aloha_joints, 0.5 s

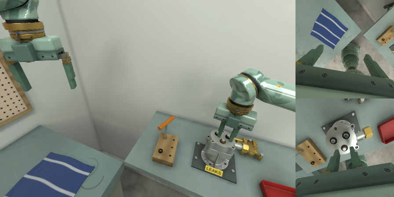R joints 92 61 -84 103 -129 113 45, 469 -331 1025, 0 0 -100, -65 -76 0, 28. L joints 133 33 -110 77 161 -122 83, 516 221 1239, 0 0 -100, 0 -100 0, 110. Torso joints 354. Base. Camera 149 -10 1412, 84 -9 -54, -11 -99 0
[2.319, 0.573, -1.915, 1.346, 2.816, -2.130, 1.454, 1.00, 1.600, 1.065, -1.471, 1.798, -2.247, 1.970, 0.790, 0.25, 0.354, 0.000, 0.000, 0.000]

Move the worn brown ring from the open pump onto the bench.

[2.319, 0.573, -1.915, 1.347, 2.816, -2.130, 1.453, 1.00, 1.569, 1.060, -1.470, 1.787, -2.248, 1.937, 0.802, 0.25, 0.354, 0.000, 0.000, 0.000]
